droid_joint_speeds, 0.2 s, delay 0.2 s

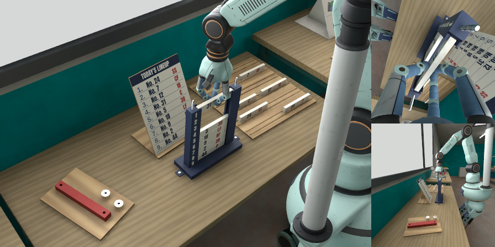R joints -20 8 121 -4 45 20, 355 128 246, -1 -1 -100, 100 4 -1, 7, tips 0 -17 146, 6 6 143, -6 6 143. Torso joints 282. Base. Camera -317 796 1036, 55 -47 -69, -62 -78 3

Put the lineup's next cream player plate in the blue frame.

[0.02, 0.26, 0.07, -0.03, -0.34, 0.02, 1.00, 0.000, 0.000, 0.000, 0.000, 0.000, 0.000, 0.000, 0.000, 0.000, 0.000, 0.000, 0.000, 0.00]
